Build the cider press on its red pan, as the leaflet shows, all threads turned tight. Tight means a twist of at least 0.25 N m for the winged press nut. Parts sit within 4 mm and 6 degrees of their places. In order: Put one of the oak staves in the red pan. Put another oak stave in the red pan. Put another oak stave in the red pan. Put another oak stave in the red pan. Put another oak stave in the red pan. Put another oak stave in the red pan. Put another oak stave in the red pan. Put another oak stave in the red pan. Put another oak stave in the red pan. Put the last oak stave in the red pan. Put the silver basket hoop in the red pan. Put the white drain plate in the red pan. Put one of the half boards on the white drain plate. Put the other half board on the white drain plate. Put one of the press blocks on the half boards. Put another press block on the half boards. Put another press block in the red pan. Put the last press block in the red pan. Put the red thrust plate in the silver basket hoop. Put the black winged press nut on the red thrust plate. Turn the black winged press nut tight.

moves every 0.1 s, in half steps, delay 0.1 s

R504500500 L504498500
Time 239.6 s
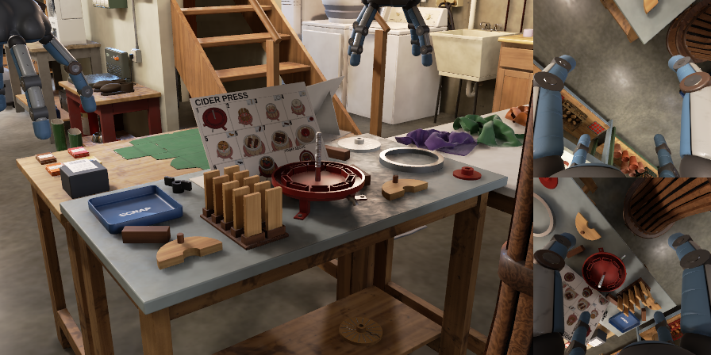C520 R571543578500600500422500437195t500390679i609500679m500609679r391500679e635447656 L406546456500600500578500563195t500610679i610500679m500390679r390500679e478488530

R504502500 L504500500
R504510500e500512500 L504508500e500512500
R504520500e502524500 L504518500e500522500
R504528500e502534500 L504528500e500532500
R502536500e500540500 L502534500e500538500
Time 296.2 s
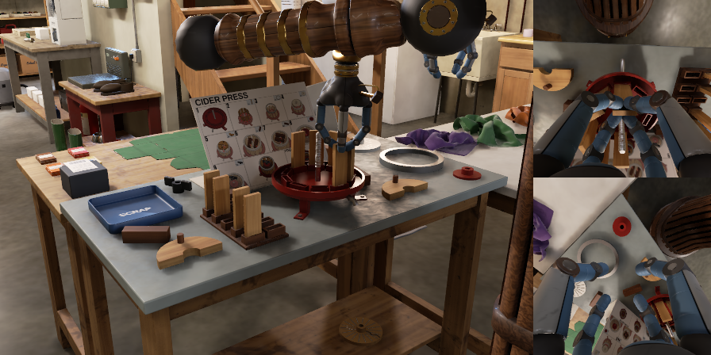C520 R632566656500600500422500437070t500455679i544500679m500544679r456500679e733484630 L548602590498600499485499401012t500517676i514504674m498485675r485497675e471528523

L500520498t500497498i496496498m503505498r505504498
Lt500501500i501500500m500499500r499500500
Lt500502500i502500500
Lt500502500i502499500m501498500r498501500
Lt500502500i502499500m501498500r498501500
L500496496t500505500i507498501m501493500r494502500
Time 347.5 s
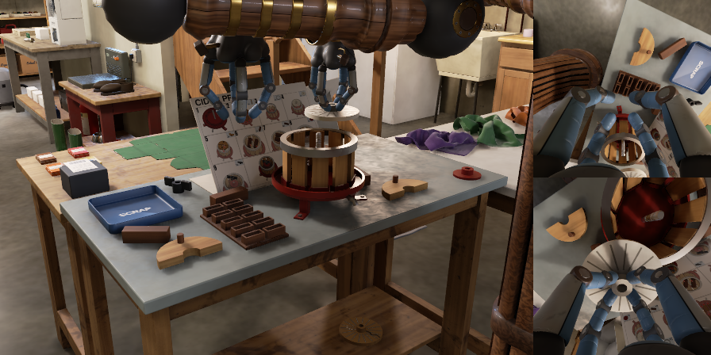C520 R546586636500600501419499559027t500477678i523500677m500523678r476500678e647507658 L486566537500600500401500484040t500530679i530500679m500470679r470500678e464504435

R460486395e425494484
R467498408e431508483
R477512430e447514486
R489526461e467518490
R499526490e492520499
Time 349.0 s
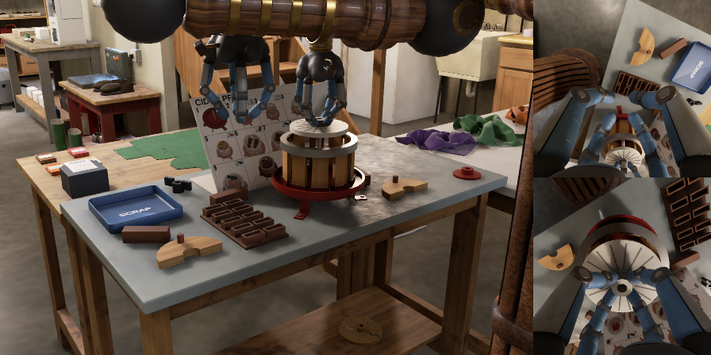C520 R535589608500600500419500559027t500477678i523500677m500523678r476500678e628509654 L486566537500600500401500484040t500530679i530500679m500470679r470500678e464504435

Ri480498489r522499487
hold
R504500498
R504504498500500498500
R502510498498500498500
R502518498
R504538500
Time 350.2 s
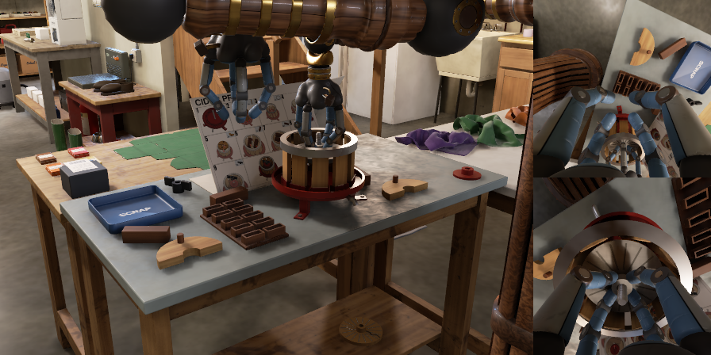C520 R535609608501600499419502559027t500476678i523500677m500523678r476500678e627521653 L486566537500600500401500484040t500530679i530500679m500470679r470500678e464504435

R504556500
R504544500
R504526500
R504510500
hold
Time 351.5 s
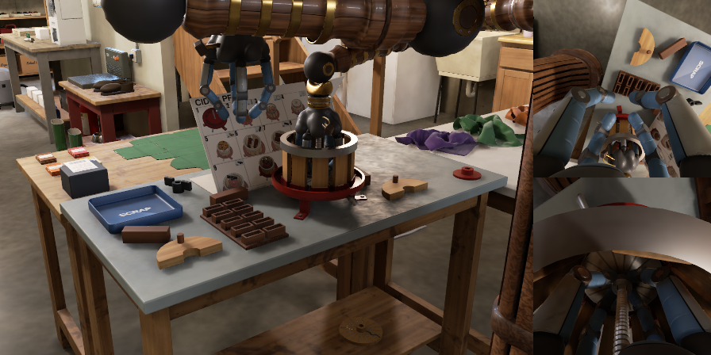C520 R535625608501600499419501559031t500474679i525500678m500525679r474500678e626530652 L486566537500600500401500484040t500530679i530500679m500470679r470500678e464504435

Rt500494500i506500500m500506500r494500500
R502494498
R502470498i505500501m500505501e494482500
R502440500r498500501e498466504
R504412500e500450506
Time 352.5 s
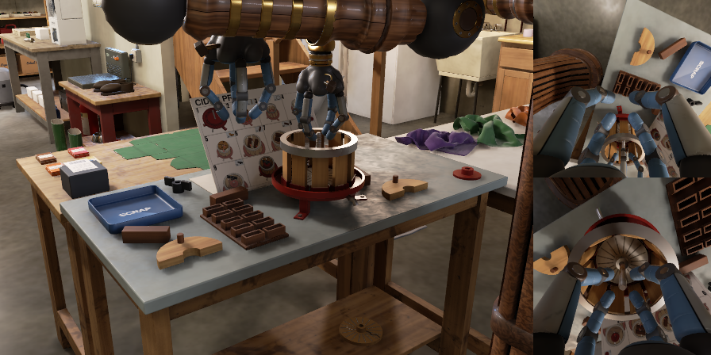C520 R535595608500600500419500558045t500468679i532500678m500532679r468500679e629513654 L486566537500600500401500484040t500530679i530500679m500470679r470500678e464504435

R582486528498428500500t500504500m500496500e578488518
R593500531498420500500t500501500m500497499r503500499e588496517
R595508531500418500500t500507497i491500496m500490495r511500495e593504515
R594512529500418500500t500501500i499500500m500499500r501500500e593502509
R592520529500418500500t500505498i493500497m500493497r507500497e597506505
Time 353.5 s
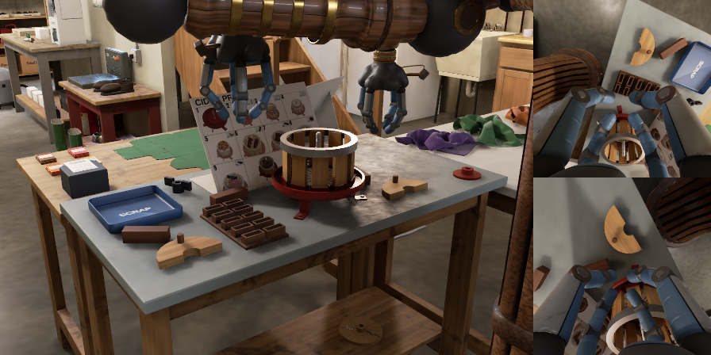C520 R581600624500600500434500425033t500474679i526500679m500526679r474500679e678513659 L486566537500600500401500484040t500530679i530500679m500470679r470500678e464504435

R551594516500442500500e541536491
R535598509500454500500
R520586504502470500500
R510564501502482500500
R504534498502490500500
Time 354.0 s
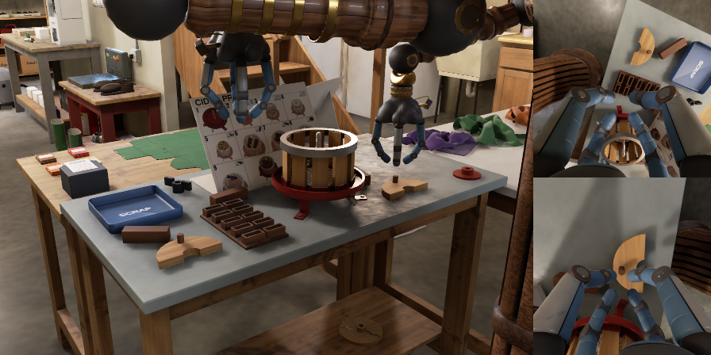C520 R594626628500600499478499402033t500473679i526500679m500526679r474500679e689523656 L486566537500600500401500484040t500530679i530500679m500470679r470500678e464503435

R502510498
hold
hold
hold
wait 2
R500498498
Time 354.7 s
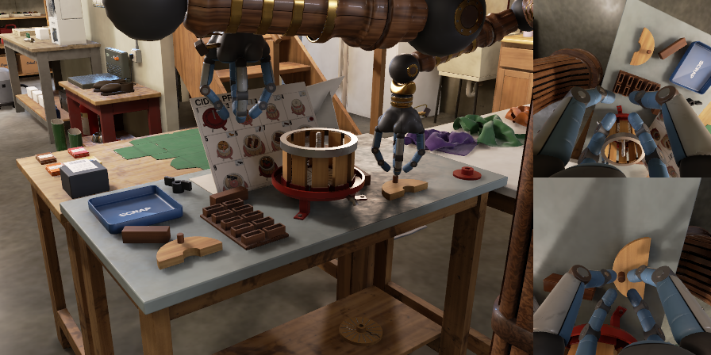C520 R594630628500600500483500402033t500473679i526500679m500526679r474500679e688525656 L486566537500600500401500484040t500530679i530500679m500470679r470500678e464503435

hold
hold
hold
R500508500500502500500
R500518502t500503500i498500500m500497500r503500500
R502532502500502500500t500505500i495500500m500495500r505500500
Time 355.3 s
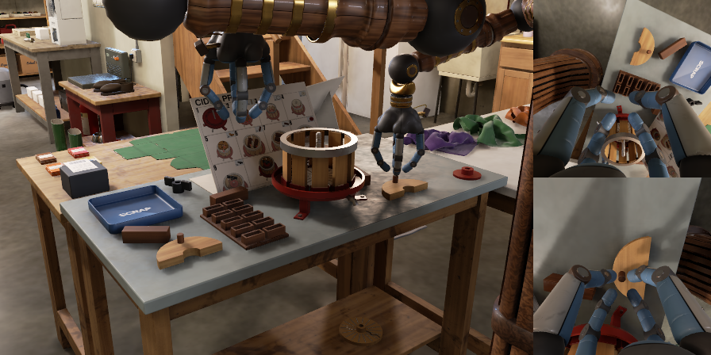C520 R594631628500600500482500402033t500473679i526500679m500526679r474500679e688526656 L486566537500600500401500484040t500530679i530500679m500470679r470500678e464503435

R502538500t500505500r506500500
R502526498t500505500i495500500m500495500r506500500
Rt500505500i495500500m500495500r506500500
Rt500505500i495500500m500495500r506500500
Rt500505500i495500500m500494500r506500500
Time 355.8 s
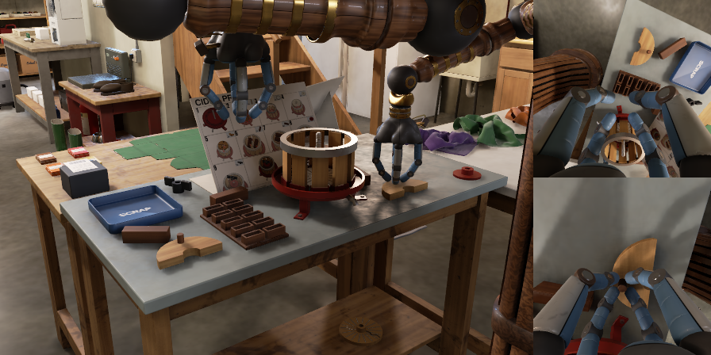C520 R594638629500600500481500402020t500480679i520500679m500520679r481500679e687531656 L486566537500600500401500484040t500530679i530500679m500470679r470500678e464503435

Rt500505500i495500500m500494500r507500499
Rt500503500i495500500m500494500r501500499
Rt500502498i496500498m500496497r505500497
Rt500505496i492500495m500491494r510500494
Rt500507496i491501494m501490493r512500494
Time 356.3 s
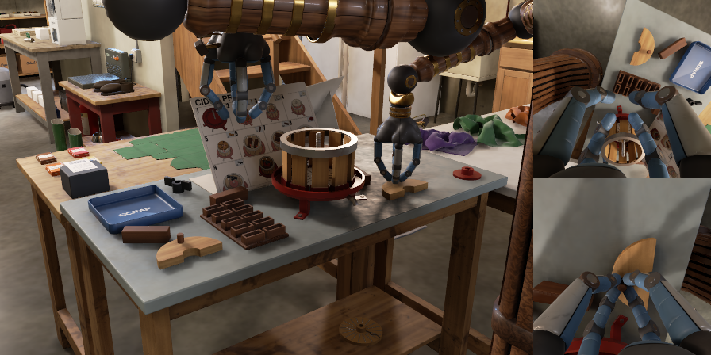C520 R594638628500600500481500402012t500484679i516500680m500516680r484500680e687530656 L486566537500600500401500484040t500530679i530500679m500470679r470500678e464503435

R502494500t500506497r510500495
R502470500m500491495
R500442498e502460506
R500418498500500502500e504448504
R496404498502500502500t500506497i490500495m500489495r511500495e504444504
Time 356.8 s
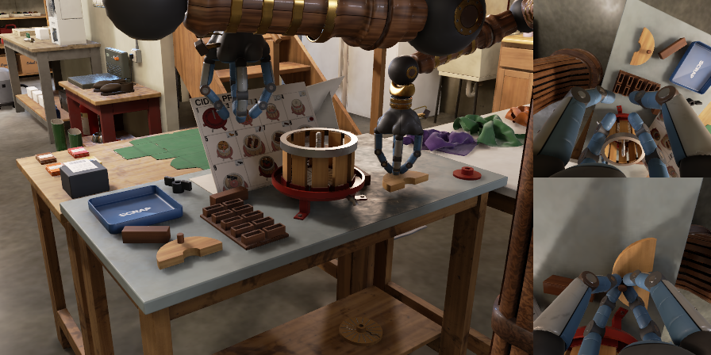C520 R593629629500600500481500402011t500485679i516500679m500516679r485500679e688526656 L486566537500600500401500484040t500530679i530500679m500470679r470500678e464503435

R490396497504500502500t500507496i489500494m500488494r512500494e500438506
R481388493504500504500t500508496i488500493m500487493r513500493e490434505
R467386490506500504500e476432506
R453392489506500506500e458438505
R439408487508500505500e444452508
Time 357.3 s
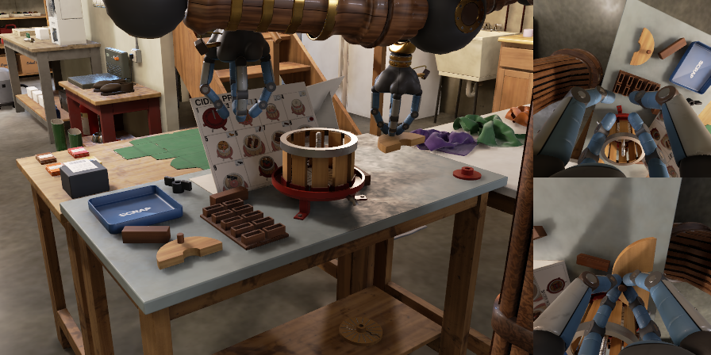C520 R587599627496600506481505402011t500485679i516500679m500516679r486500679e687508657 L486566537500600500401500484040t500530679i530500679m500470679r470500678e464503435

R423416484511500507500e422456508
R406436481513500509500e404464507
R396454478515500511500e392476504
R392468476515500511500e384484499
R390478474515500511500e381490493
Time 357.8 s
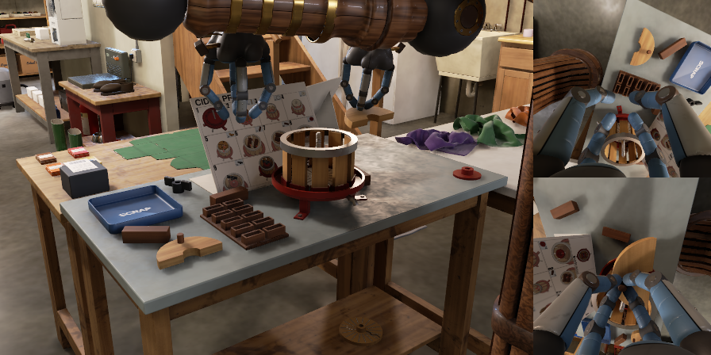C520 R562581623488598518480515403011t500485679i516500679m500516679r486500679e664496658 L486566537500600500401500484040t500530679i530500679m500470679r470500678e464503435

R390486476515500511500e383496487
R392490478515500513500e388498480
R408498481515500511500
R431510485513498509500
R463522493
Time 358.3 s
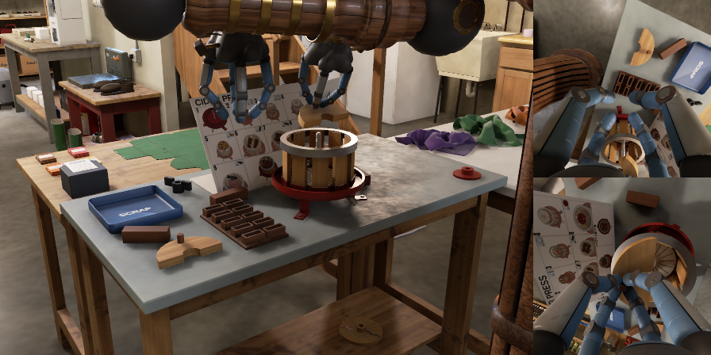C520 R532578617480593531478526406011t500485679i516500679m500516679r485500679e633494654 L485566537500600500401500484040t500530679i530500679m500470679r470500678e464503435

R494526498
R506518502500500502500
R506506502
hold
hold
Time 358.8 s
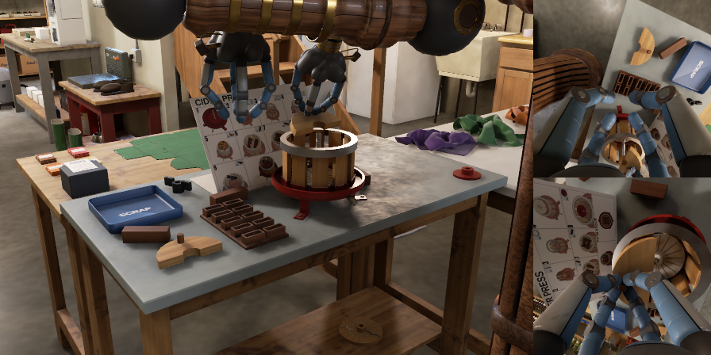C520 R529583616478592532478527406011t500485679i516500679m500516679r486500679e628497653 L486566537500600500401500484040t500530679i530500679m500470679r470500678e464503436

R504532498e494518500
R504568500500502502500e492540503
R504590502e488558501
R504596500i488501493m500486492r512499494e486564499
R504582500e486552497
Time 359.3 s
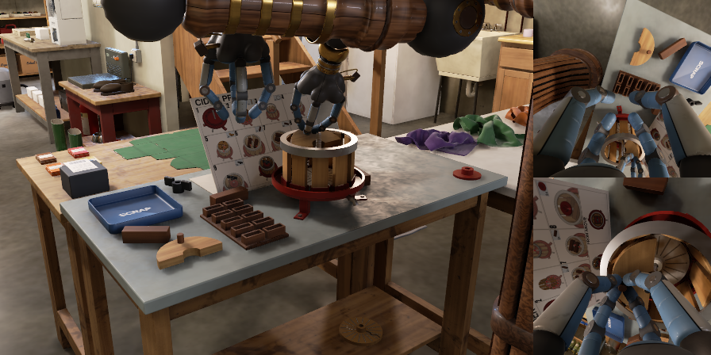C520 R529599616478592532477527407011t500485679i516500679m500516679r486500679e626505653 L486566537500600500401500484040t500530679i530500679m500470679r470500678e464503435

R504560500
R504548498
R504542498
R504528500504500504500
R504514500509500507500
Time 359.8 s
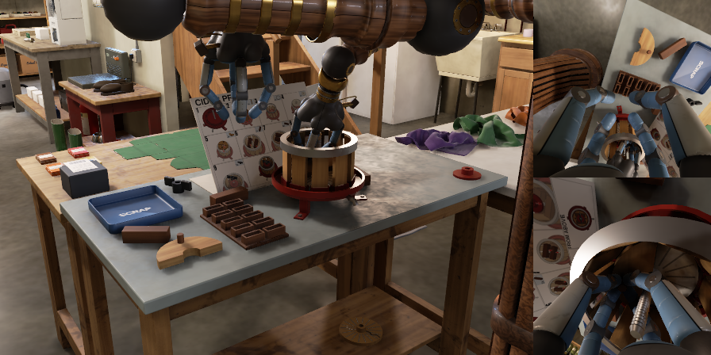C520 R529615617478592533477528407011t500485679i516500679m500515679r485500680e624516653 L486566537500600500401500484040t500530679i530500679m500470679r470500678e464503435

R504508500511500507500
R504508498513500507500
R502510498513500507500i490502494m501488493
R502512500511500507500
R502514500511500509500i491503495m502490494r514501492e488508495
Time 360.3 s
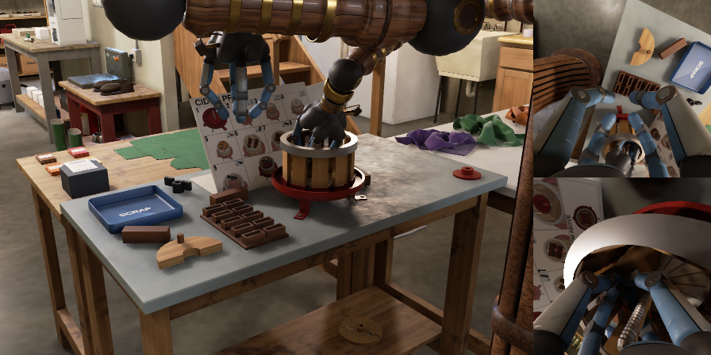C520 R529618617471586542475536410010t500483680i515498677m499513678r484498680e622519652 L486566537500600500401500484040t500530679i530500679m500470679r470500678e464503435

R502514502511500507500t500508496i493502497m501493497r511501494e485512493
R502508502506500504500t500503499i498501500m501498500r504500498e490508495
R502502502t500500499i501500501m501501501r501500500e496502498
R502498502502500502500t500500499i503500500m501502500r500499499
Rt500500499i503500500m501503500r500499499
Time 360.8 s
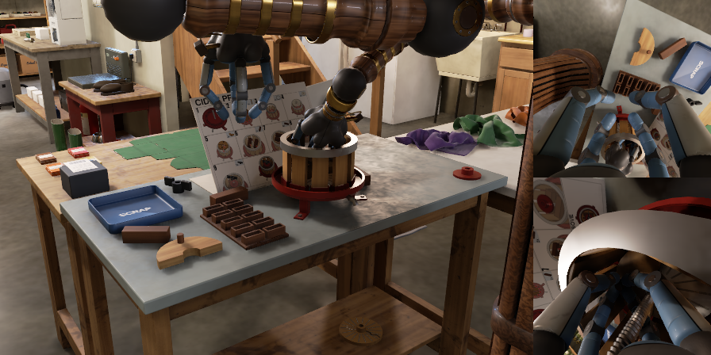C520 R528620618468582547473540412013t500481681i514498678m498514678r481499682e620521651 L486566537500600500401500484040t500530679i530500679m500470679r470500678e464503435

Rt500499499i503500500m501503500r499499499
Rt500496499i507501501m501507501r494500499
Rt500493499i509501501m501509501r492501498
R504494498498500498500t500495499i507502501r494501499
R508474495492500495500t500495499m501506501r497501499
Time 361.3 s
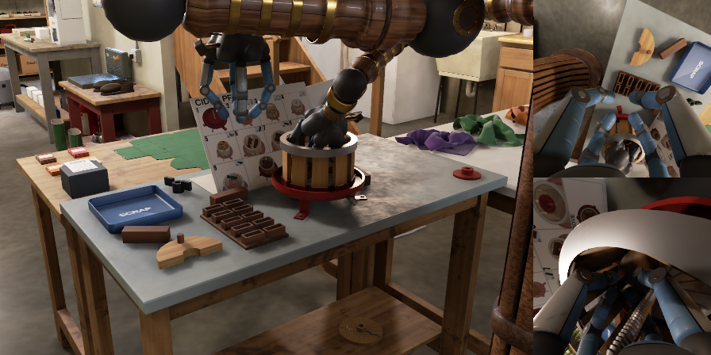C520 R528619617468582547473540412024t500477679i522498677m499521678r476499679e620521651 L486566537500600500401500484040t500530679i530500679m500470679r470500678e464503435

R512450493481500487500t500497500r500501500
R510426493466502476500t500500501e539492515
R506408496456502469500t500501501e545530515
R502406500454500471500t500502500e527518508
R500414502458498475500
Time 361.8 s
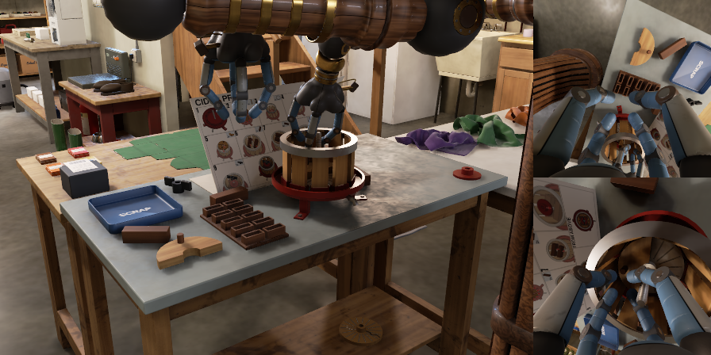C520 R530602615485596523478519404031t500474679i525500678m500525679r475500679e627519654 L486566537500600500401500484040t500530679i530500679m500470679r470500678e464503436

R500442500475500484500
R500476498489500493500
hold
hold
hold
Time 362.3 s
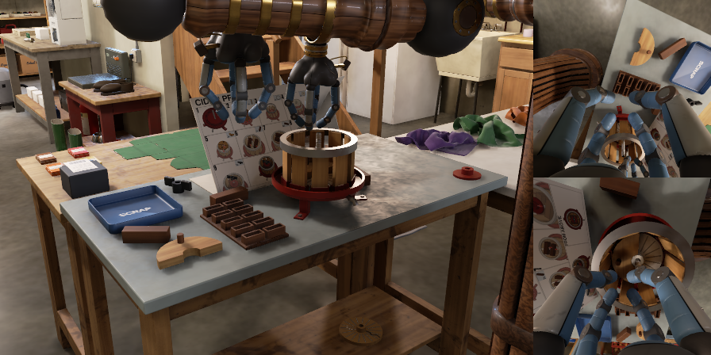C520 R530592615495600507480506402030t500475679i525500678m500525679r475500679e628518654 L485566537500600500401500484040t500530679i530500679m500470679r470500678e464503435

hold
R504500502
R506500502
hold
hold
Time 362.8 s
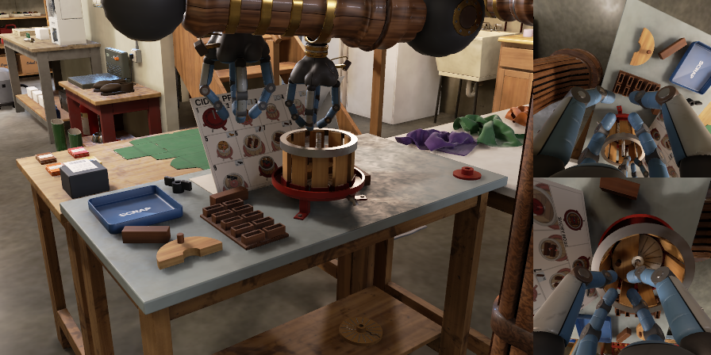C520 R530592615495600507480506402030t500475679i525500678m500525679r475500679e628518654 L486566537500600500401500484040t500530679i530500679m500470679r470500678e464503435

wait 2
R525482506 L490522499500504500500t500499500
R551466514 L474548498500508500500t500495498i493500497m500507497r507500497
R578460522 L464570499500510500500t500498500i498500500m500502500r501500500
R598462529498500498500e590478519 L456584499502512502500t500497499i495500498m500505498r505500498
R607464532496500496500e602478516 L452590500502514502500t500491496i487500494m500513494r512500494e504552494
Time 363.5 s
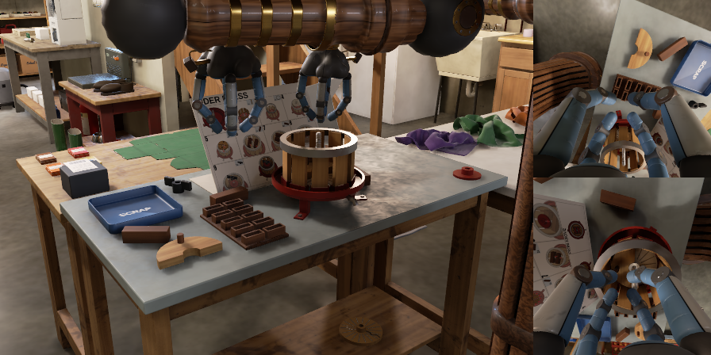C520 R540587618495600507480506402030t500475679i525500678m500525679r475500679e639515657 L480576537501600500401500489033t500527678i526500677m500474677r474500677e464511434

R609466532496500496500e607484508 L450592498500514502500t500501500i501500500m501500500r499500500e504550496
R609468534496500496500e609486504 L448594498500514502500t500495498i493500497m500507497r506500497e504552498
R609470534e610488500 L448594498500516502500t500505504i507500505m500493505r493500505e502548506
R609468532498500496500e612488492 L448594498500516504500t500499500i499500500m500501500r501500500e503544508
R611470532496500496500e613490483 L448594498502514504500t500493496i490500495m500510495r510500495e505548508
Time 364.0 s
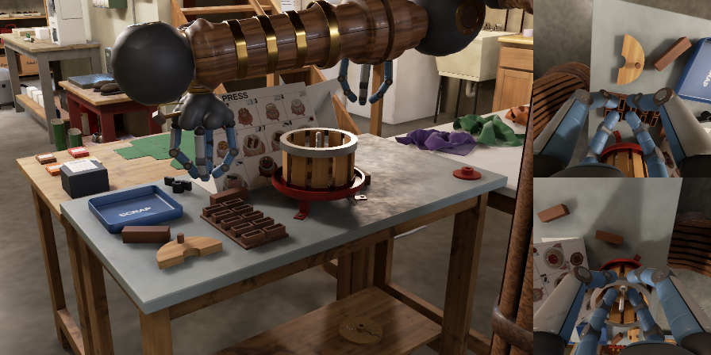C520 R570577628496600505480504402030t500475679i525500678m500525679r475500679e671510659 L465602536501600500400501503024t500523677i521500675m500479675r478500675e465525432

R611470532496500496500e613490477 L450590498502514502500t500502501i504500502m500496502r497500502e503542512
R611470534496500496500e608490470 L452584498500512502500
R609470534e608494464 L462568499500510502500m500490505
R603472530498500496500e597490461 L472550500500508504500
R584478524498500496500 L486526499
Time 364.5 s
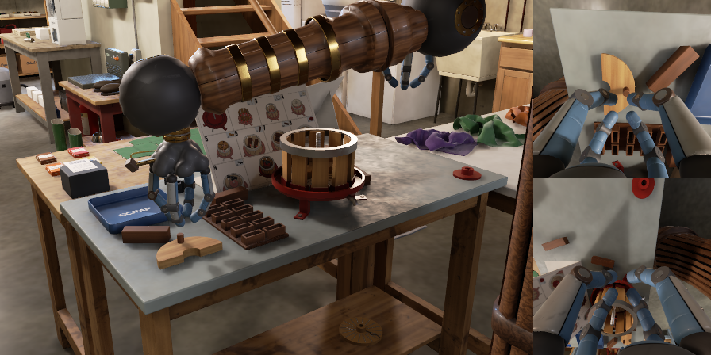C520 R600569637498600502480501402030t500475679i525500678m500525679r475500679e704508652 L451627536501600500401501516031t500526679i526500679m500475679r475500678e466536434

R561484517 L496506498502502502500
R533490510
R510496503
hold
hold
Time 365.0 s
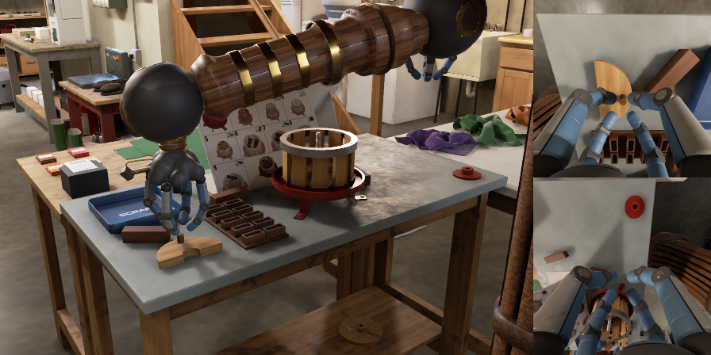C520 R613565641499600501480501402030t500475679i525500678m500525679r475500679e718507645 L449630536500600501402500518033t500527679i527500679m500473679r474500679e466538435

hold
hold
L504496500
R502498496
L502498502
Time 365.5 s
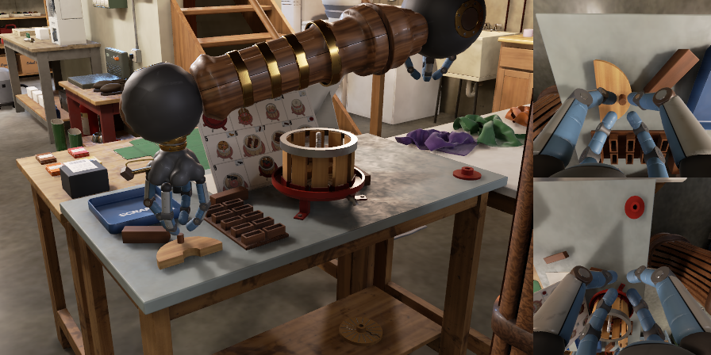C520 R613565641500600501480501402030t500475679i525500678m500525679r475500679e717507646 L449630536500600501402500518033t500527679i527500679m500473679r474500679e466538435

R502500498
hold
hold
L502506498498500500500
L502516498t500497500i497500500m500503500r503500500
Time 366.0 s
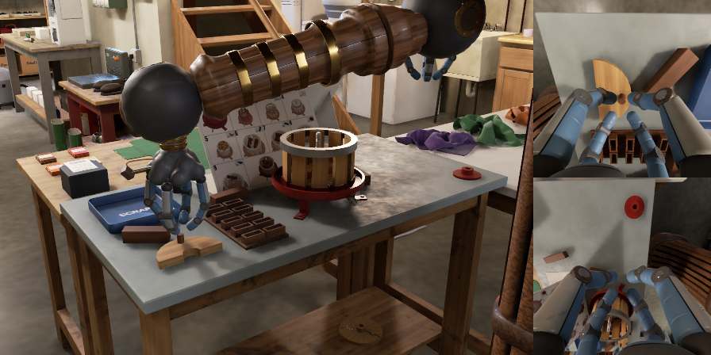C520 R613566641500600501480501402030t500475679i525500678m500525679r475500679e717507646 L450630536500600501402500518033t500527679i527500679m500473679r474500679e466538435

L502532500t500495500i495500500m500505500r505500500
L500540500t500494500i494500500m500505500
L500526498t500494500i494500500m500506500r505500500
Lt500494500i494500500m500506500r505500500
L502498498t500494500i494500500m500506500r505500500
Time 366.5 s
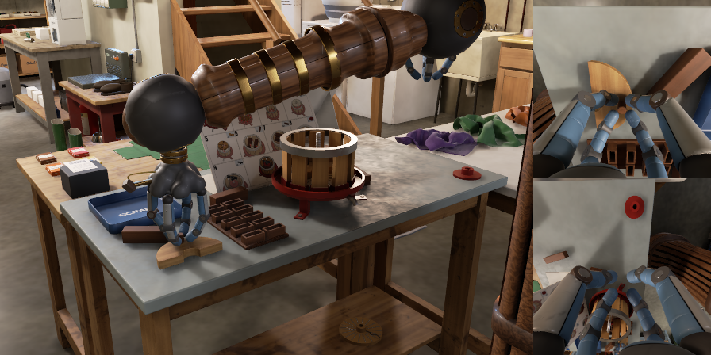C520 R613566641500600501480501402030t500475679i525500678m500525679r475500679e717507646 L449638536500600500402500518022t500520679i521500679m500478679r478500679e467542437

Lt500494500i494500500m500506500r506500500
Lt500494500i494500500m500506500r506500500
Lt500500499i493500499m500501499r503500499
Lt500496497i494500496m500507496r505501497
Lt500493495i490500493m500511493r509501494
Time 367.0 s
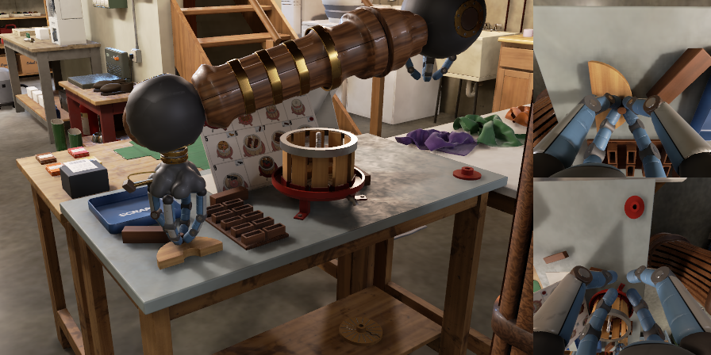C520 R613566641500600501480501402030t500475679i525500678m500525679r475500679e717507646 L449638536500600500402500518012t500515680i515500681m500483681r483499680e467542436

Lt500490495i488500492m500515492r513500492
L502492498
L502468498m500513493
L504440502500496500500
L521424512498478498500e489464513
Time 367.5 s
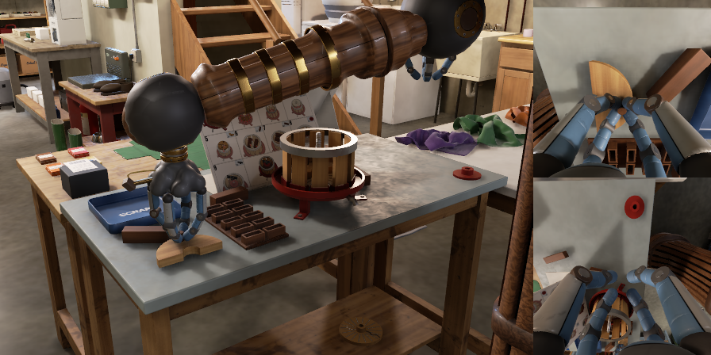C520 R613566641500600501480501402030t500475679i525500678m500525679r475500679e717507646 L449635536500600500402500518010t500514679i515500679m500484679r484499679e467541436

L538418525496458496500
L555422538492442497500
L568432547490434497500
L572438549490430497500e481490570
L574444549490428499500e482486576
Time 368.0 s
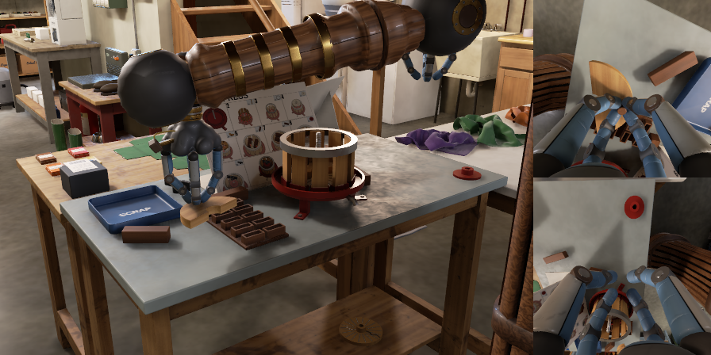C520 R613566641500600501480501402030t500475679i525500678m500525679r475500679e717506646 L461614544502600495403501476010t500514679i515500679m500484679r484499679e463534443

L574448549488428499500e484488581
L574450551488430499500
L574452551488430501500
L574456549486430503500
L574456549486430503500e497484589
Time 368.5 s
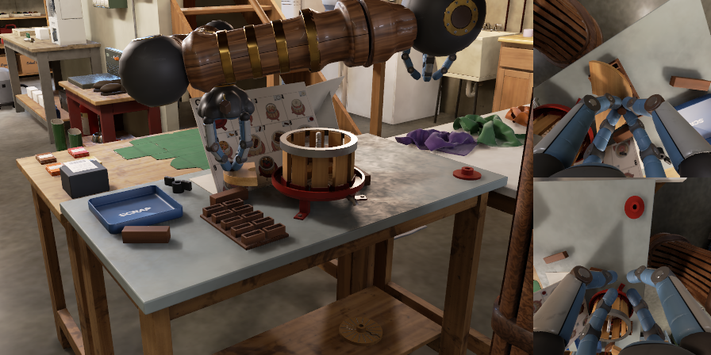C520 R613566641500600501480501402030t500475679i525500678m500525679r475500679e717506646 L481600558508599488441495419010t500514679i515500679m500484679r484499679e459531463

L574456549486428503500e501480590
R502498498 L574458549484428505500e503478588
L574460549484430507500
L574460549484432507500
L572460549484432507500
